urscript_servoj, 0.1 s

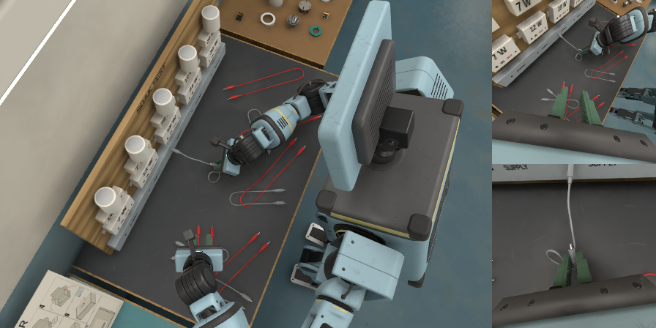R joints 63 11 -66 98 21 -88 52, 501 19 45, 48 13 -87, 27 -96 1, 11. L joints 114 88 -84 124 116 -64 -33, 405 310 291, 27 -58 -77, -91 -41 -1, 24. Torso joints 460. Base. Camera 219 489 1446, 13 -34 -93, -92 -39 1
servoj([1.1060, 0.1844, -1.1474, 1.7108, 0.3591, -1.5281, 0.9134]) # right
rq_move(229) # right
servoj([1.9813, 1.5358, -1.4576, 2.1569, 2.0194, -1.1174, -0.5760]) # left
rq_move(199) # left
set_torso([0.460])
set_base([0.000, 0.000, 0.0000])

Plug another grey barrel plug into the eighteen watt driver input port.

servoj([1.0841, 0.1900, -1.1666, 1.6792, 0.3395, -1.4762, 0.9162]) # right
rq_move(254) # right
